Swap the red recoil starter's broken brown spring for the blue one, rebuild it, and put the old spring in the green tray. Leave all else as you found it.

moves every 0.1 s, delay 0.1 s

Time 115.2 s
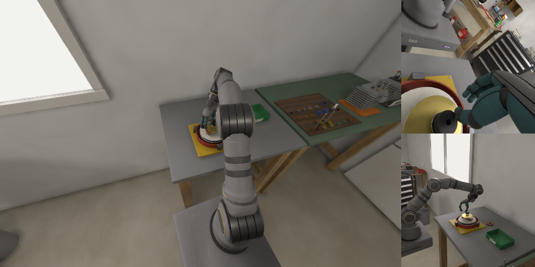C549 R510620372501600500437501423023t512527602i517562606m504562605e523564317

R517501508t497488502
R519501504t501489502
R516500502t504491501
R511501503t506494501
Rt505500500
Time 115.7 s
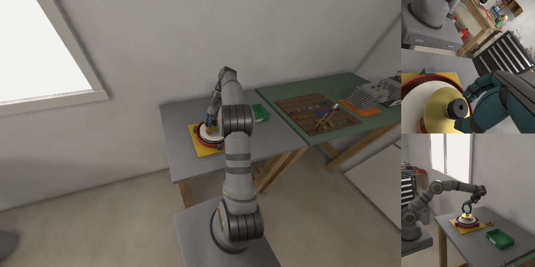C549 R516621374500600500437501423036t508514604i517562606m504562605e524566319

Rt503503500
R501500501t502504500
hold
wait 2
R501498492
R501498485
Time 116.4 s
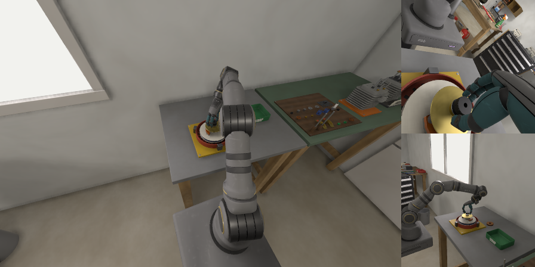C549 R517621374500600500437501423033t512516605i517562606m504562605e525566319

R500497481e495485483
R497498482
R492499485t501504500
R488499488
R484500494t499508499
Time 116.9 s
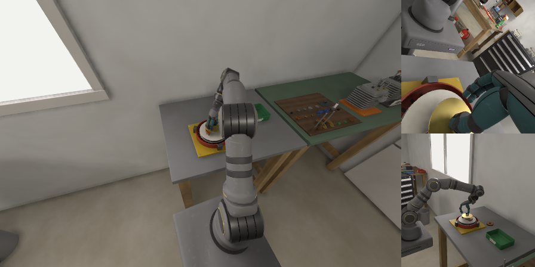C549 R516620368501600501436501423039t514511605i517562606m504562605e523560313

R482500499t497509499
R483500506t495508499
R485500512t491506499
R492501517t490501499
R499502518t491496500
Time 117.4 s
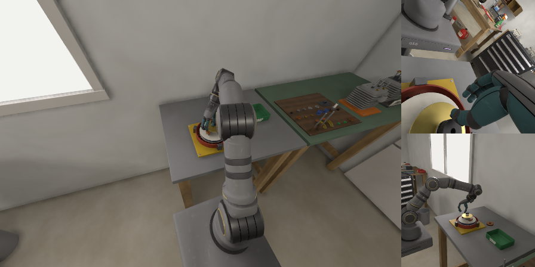C549 R510620369501600500436501423025t515525603i517562606m504562605e522562315

R507502516t494493501
R512501512t497491501
R515501507t500490502
R517500502t502490501
R516500495t504492501
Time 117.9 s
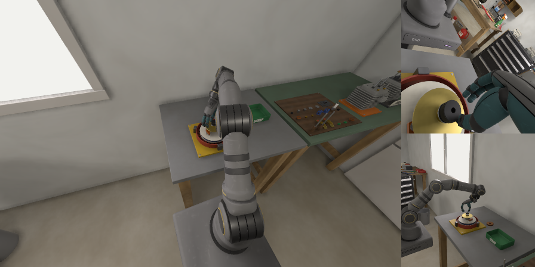C549 R513620373500600501437501423030t506519604i517562606m504562605e523565318

R514500490t507494501
R508500486t508498501
R502500484t508502501
R495500485t507505500
R490500488t504506500
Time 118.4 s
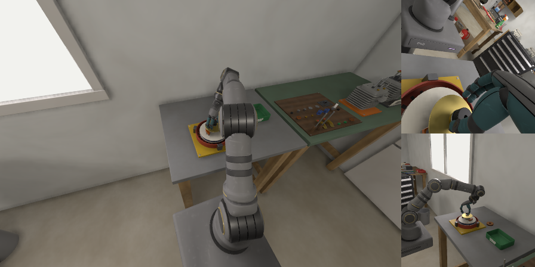C549 R516620369500600501437501423040t514510605i517562606m504562605e524561314

R486500493t501508500
R484499499t499509499
R484500505t496509499
R486500511t493507499
R491501515
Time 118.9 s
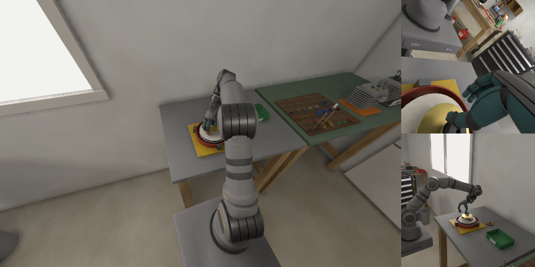C549 R511620367501600500436501423030t521520604i517562606m504562605e522561313

R497501518t490498500
R504501517t490494501
R511501515t492490501
R515501509t496488502
R517501503t500488502
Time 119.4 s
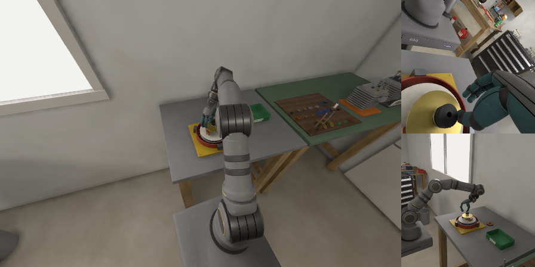C549 R511620373500600500437501423026t507524603i517562606m504562605e523565318

R517501497t503490502
R515501491t505493501
R510500487t507496501
R503500485t508500500
R496499485t506503500
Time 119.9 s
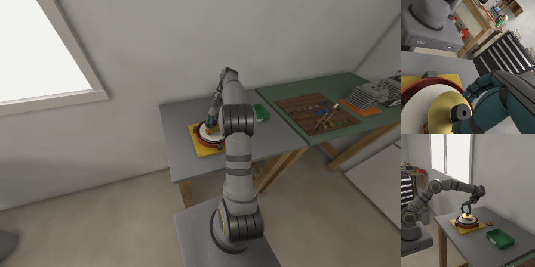C549 R517621370500600500437501423040t510510605i517562606m504562605e524562315

R491500487t504506499
R487500492t502508499
R484500497t500509499
R482500503t497509499
R482500507t494508500
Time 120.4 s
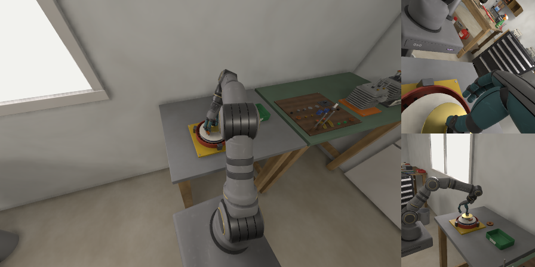C549 R513621367501600500436501423036t521513604i517562606m504562605e523560312

R483501507t491505500
R486502506t490500500
R492501512t493497500
R499500520t498496501
R509500525t501496501
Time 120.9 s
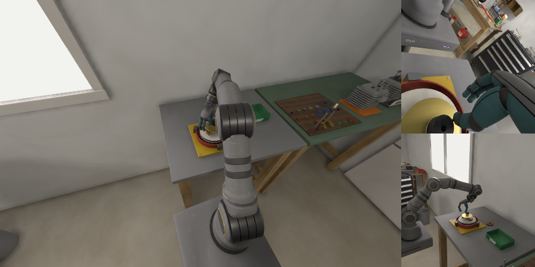C549 R507621370501600500437501423030t511520604i517562606m504562605e522563316

R519500522
R525500511e506510511
R527500499500500501500e505500501
R519500495e503496497
hold
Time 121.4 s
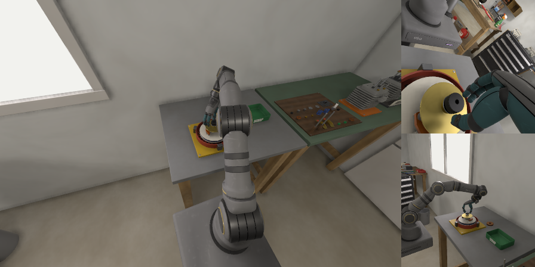C549 R515621375500600500437500423033t513517605i517562606m504562605e524567320

hold
hold
hold
R501499500500501500500t500506500i500493500m500495500
R501499500500502500500
R501500500500504500500t500506500i500493500m500495500
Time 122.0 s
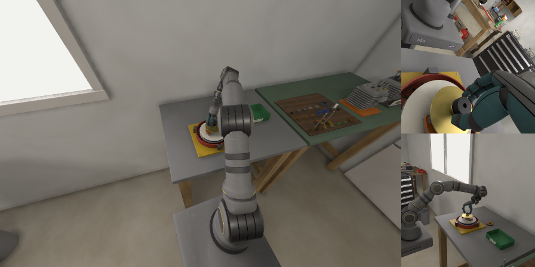C549 R517621375500600500436500423026t513520605i517558606m504559605e524566319

R500500500500506500500t500500499i500492500m500495500
R500500500500510500500i500498500m500495500
R500500500500517499500i500499499m500495500
R500500500500529500500t501505499i500492498m500499499
R500500501500542500500t501513498i500487497m500497498
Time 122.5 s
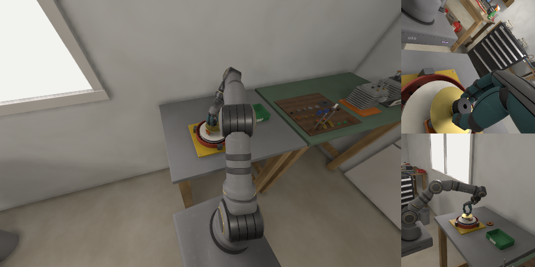C549 R517621374500600500423500437023t512520604i518555606m504555606e525564317

R501499501500554500500t502520495i499483495m500494497
R501499501500561500500t503521494i499483494m500493497
R500499501500564500500t504514497i499487496m500496499
R500499501500565501500t506516496i498486495m500495498
R501499501500565501500t507514497i498488496m500496499
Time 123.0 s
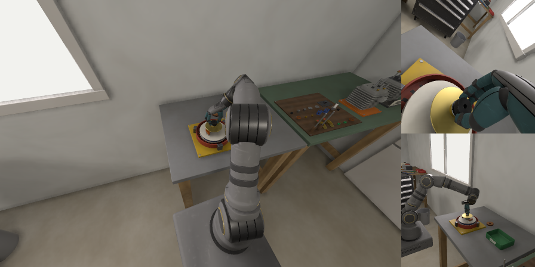C549 R517621375501600500401501515019t509521604i519553606m504554605e526552301

R501500501500565500500
R501500500500565500500t508516495i499486495
R502500500500564500500t509518495i498485495m500495498
R502500500501559500500t511520494i498484494m500494497
R502499500501552500500m500492497
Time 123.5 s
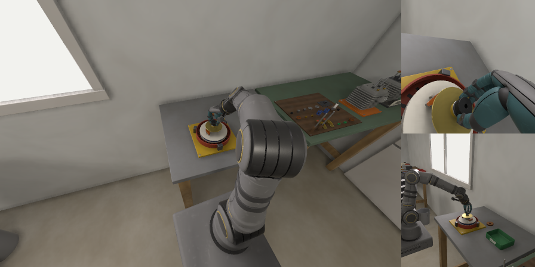C549 R517621374500600498452501588018t506524603i519553606m503555605e529546281

R501499501501545500500t514518495
R501500500500500500500i497483493
Rt517518494m500490496
hold
hold
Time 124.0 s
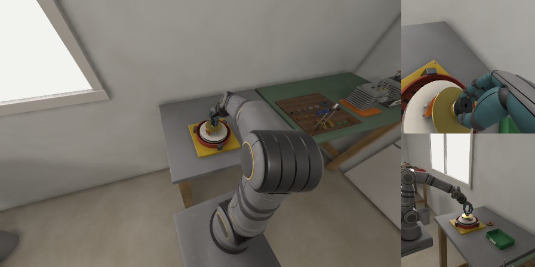C549 R517621374499600499467501594018t507524604i520553606m503555605e529546278

hold
Rt514518494i496482493m501493497
R500499499t507509499i498492498m500496499
Rt499500500i501500500m499500500
Rt500499500i501501500m500501500
R501497500t501498500i500501500m500501500
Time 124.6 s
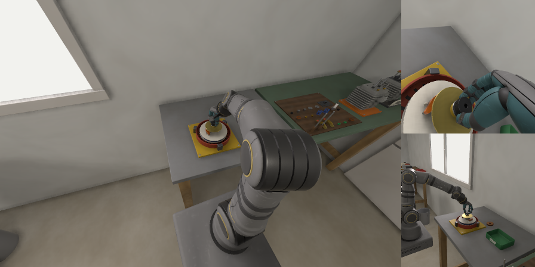C549 R517621374499600499465501594021t506522604i521555606m503556606e529546278

R501487501499505500500t501498500i500501500m500501500
R501477503500510500500t501497500i500502499m500502499
R503471514500516500500t502492500i499511498m500509499
R505473528500521499500t504487501i498516499m501513500
R507481543500524499500t504483500i498518499m501517500
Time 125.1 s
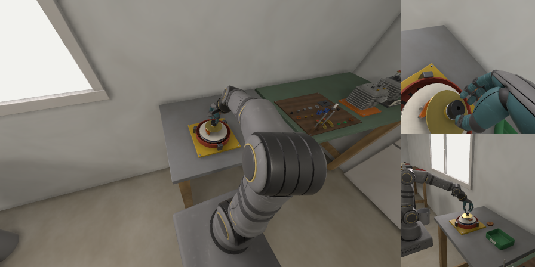C549 R517614377499600499476501597033t508517604i520562605m503563605e529546278

R508491552500525499500t503484500i498515500m500515500
R509499556501525500500
R510505558501525500500
R510510557501525500500m500501500
R509516556501525500500
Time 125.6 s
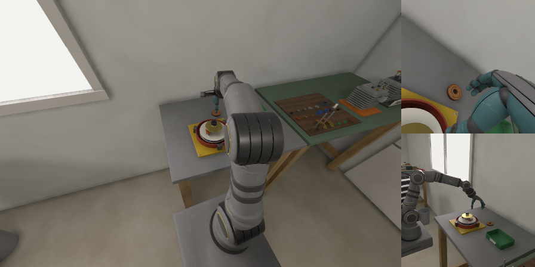C549 R521611398500600498512502599068t512499604i518580605m503580605e521551297

R509523553501525499500
R508531548501525499500
R506540539501525499500
R504546530501524500500
R503544519501521500500
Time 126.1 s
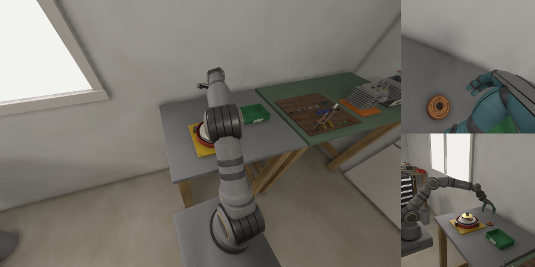C549 R524623418500600499546501589069t512498604i518580605m503580605e513567317

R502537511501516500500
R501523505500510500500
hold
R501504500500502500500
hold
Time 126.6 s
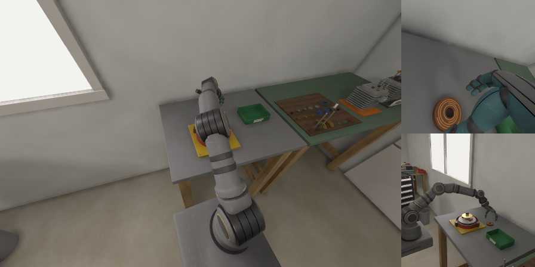C549 R524634421500600499562501579069t512498604i518580605m503580605e510574322

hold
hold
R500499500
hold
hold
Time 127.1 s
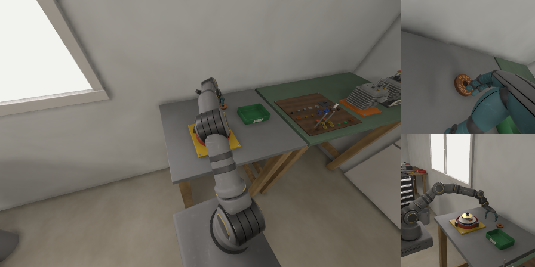C549 R524634421500600499562501579069t512498604i518580605m503580605e509574322

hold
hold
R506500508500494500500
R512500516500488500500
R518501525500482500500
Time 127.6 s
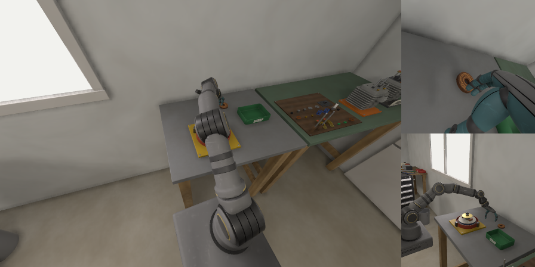C549 R525634423500600499559501580069t512498604i518580605m503580605e512574323

R521502529500478500500
R522503531501477500500
R523505530501476500500
R521509529501477500500
R519513525501479500500
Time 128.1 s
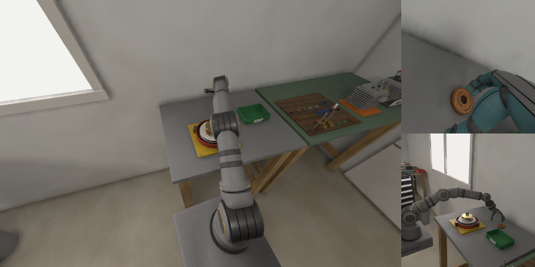C549 R533636434501600499532501595069t512498604i518580605m503580605e525586332

R514516517501484500500
R508516508
R503515503
R501514501
R500511500
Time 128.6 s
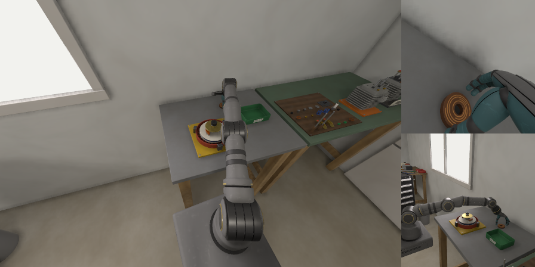C549 R538642440501600500515500599069t512498604i518580605m503580605e531596335

hold
hold
hold
hold
Rt501506500i500495500m500495500
hold
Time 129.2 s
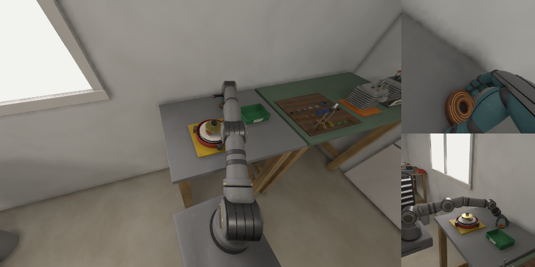C549 R538644440501600500515500599067t512499604i518579605m503579605e530596335

Rt500506500i500495500m500495500
Rt500506500i500495500m500495500
Rt500506500i500495500m500495500
Rt500506500i500495500m500495500
Rt500501500i500499500m501500500
Rt500508500i500495500m500498500
Rt501515499i500491499m500496499
Rt501520498i499488499m500494499
R501493500500501501500
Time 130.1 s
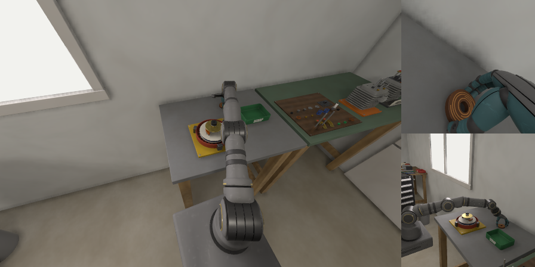C549 R538644440501600500515500599052t513507604i518572605m503572605e530596335

R502483499500504501500t501520497i499487499m501493499
R510471494500509500500
R523462487500515500500t501519498
R538462478500520500500
R551470471500522500500
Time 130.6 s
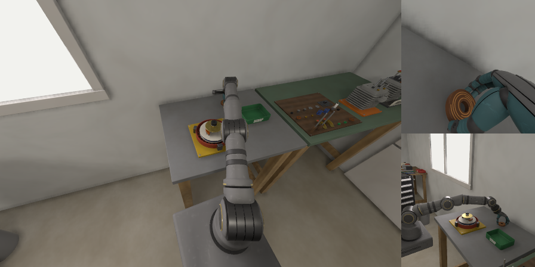C549 R542635438500600500526500597051t513508604i518572605m503572605e530587333

R558482466500523500500
R561491464500523500500
R561497464500523500500
R560501465499523500500
R553504469499521500500
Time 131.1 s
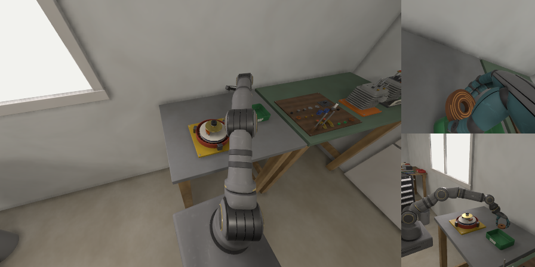C549 R566629424500600500556500583051t513508604i518572605m503572605e532573325

R541508476499517500500
R526508484500511499500
R514505492500506499500
hold
hold
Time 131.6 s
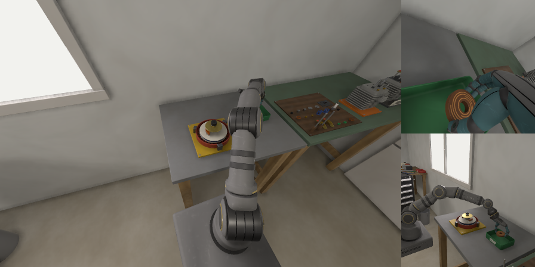C549 R580632416500600500571500571051t513508604i518572605m503572605e533572324

hold
hold
R499507500
R499514500
R500521500
R500523500
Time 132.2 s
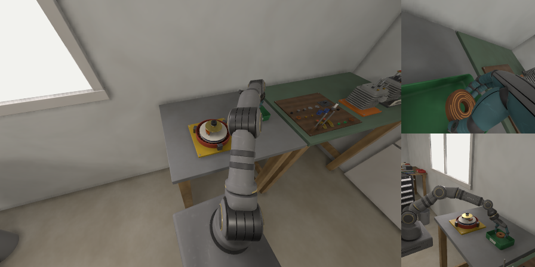C549 R580635416500600500571500570051t513508604i518572605m503572605e533573325

R500523500
R499520500
R500514500
hold
hold
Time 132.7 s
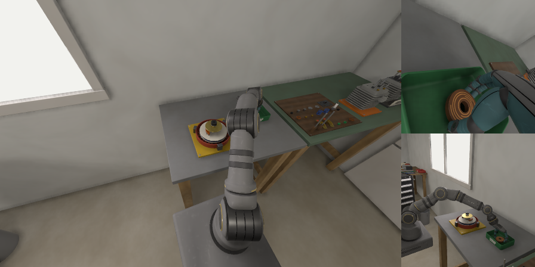C549 R580643416500600500571500571051t513508604i518572605m503572605e532575326

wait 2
R500499500t501510500i500494500m500496500
Rt501500500i500499500m500499500
R500498500t500499500i500501500m500501500
R500496500t500499500i500502500m500502500
R500486500t500499500i500502500m500503500
R500472500t500498500i500503500m500503500
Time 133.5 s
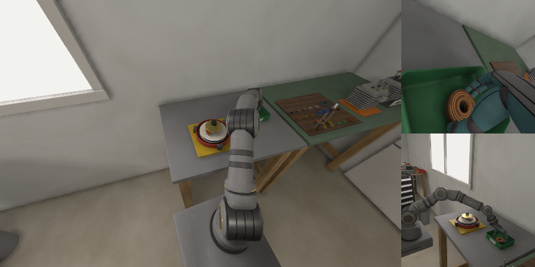C549 R580642416500600500571500571056t513505605i518574605m503574605e533575326

R500454500t500492500i500507500m500507500
R500441500t500493500m500505500
R500438500t500496500i499503500
R500445499
R500464499
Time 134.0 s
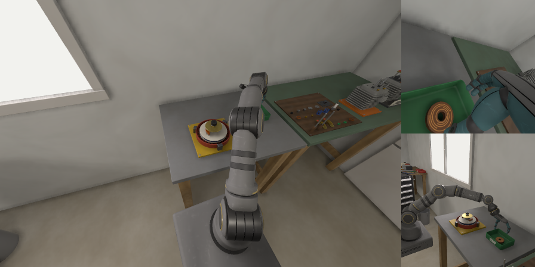C549 R580621416500600500571500571069t513499605i518580605m503580605e534570323

R500481500
hold
hold
hold
hold
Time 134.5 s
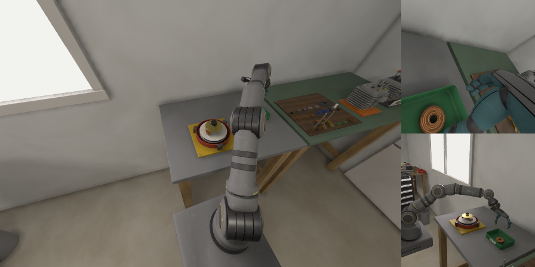C549 R580616416500600500571500571069t513499605i517580605m503580605e534570322

hold
hold
hold
hold
hold
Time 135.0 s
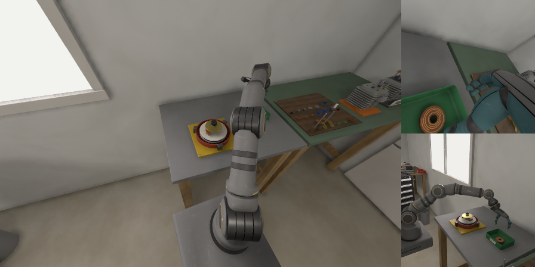C549 R580616416500600500571500571069t513499605i517580605m503580605e534570322

done
